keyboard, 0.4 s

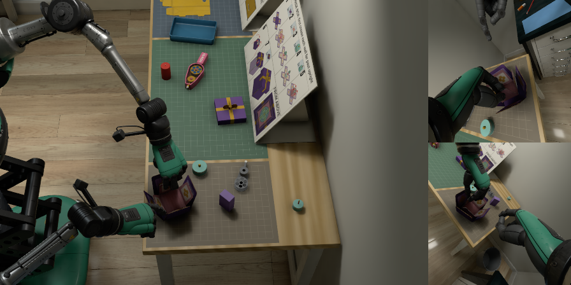R -164 1204 599, 7 100 5, 88 -9 47, 0, tips 33 78 95, 29 110 122, 5 40 64, -10 38 59, -22 38 55. L -117 1274 772, 0 100 -1, -45 1 90, 0, tips 15 -40 124, 23 -52 126, 6 -53 125, -10 -43 56, -22 -42 51. Base. Camera 2154, 1 81 58, 100 -1 0

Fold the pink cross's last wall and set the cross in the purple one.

L> a1 f8 e1
